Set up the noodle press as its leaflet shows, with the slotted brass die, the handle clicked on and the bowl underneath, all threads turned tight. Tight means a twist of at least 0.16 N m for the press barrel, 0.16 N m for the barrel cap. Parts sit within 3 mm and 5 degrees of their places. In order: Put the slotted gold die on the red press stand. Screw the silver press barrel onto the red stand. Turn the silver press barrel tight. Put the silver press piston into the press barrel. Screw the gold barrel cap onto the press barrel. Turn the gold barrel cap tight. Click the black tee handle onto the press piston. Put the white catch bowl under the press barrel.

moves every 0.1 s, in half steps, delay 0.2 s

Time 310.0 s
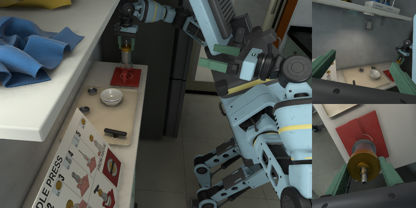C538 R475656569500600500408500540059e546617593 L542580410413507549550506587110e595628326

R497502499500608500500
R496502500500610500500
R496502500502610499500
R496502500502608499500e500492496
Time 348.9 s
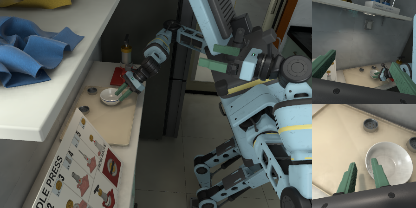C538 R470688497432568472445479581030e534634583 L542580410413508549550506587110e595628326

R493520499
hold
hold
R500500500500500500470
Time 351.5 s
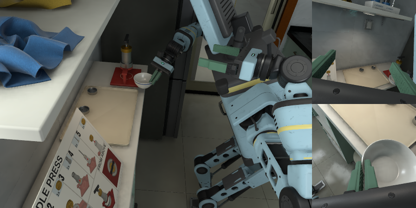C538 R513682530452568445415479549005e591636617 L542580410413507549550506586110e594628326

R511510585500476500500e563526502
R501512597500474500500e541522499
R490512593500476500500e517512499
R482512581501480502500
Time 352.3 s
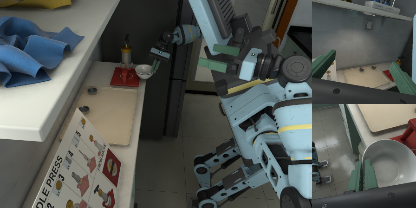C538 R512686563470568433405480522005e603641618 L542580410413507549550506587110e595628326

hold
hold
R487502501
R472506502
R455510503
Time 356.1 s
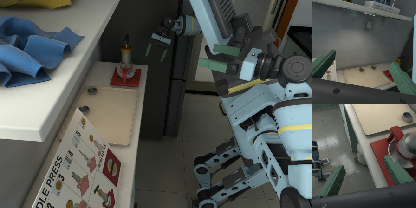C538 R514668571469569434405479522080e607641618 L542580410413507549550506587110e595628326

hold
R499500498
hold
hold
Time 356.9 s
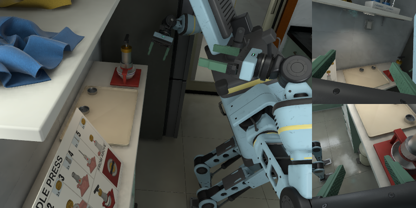C538 R516667571470568433405480522080e608641618 L542580410413508549550506587110e595628326

hold
hold
hold
hold
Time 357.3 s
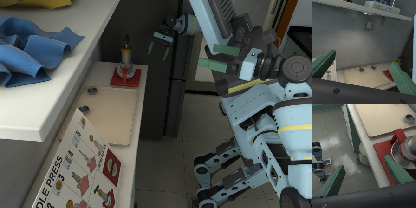C538 R516667571470568433405480522080e608641618 L542580410413508549550506587110e595628326

done
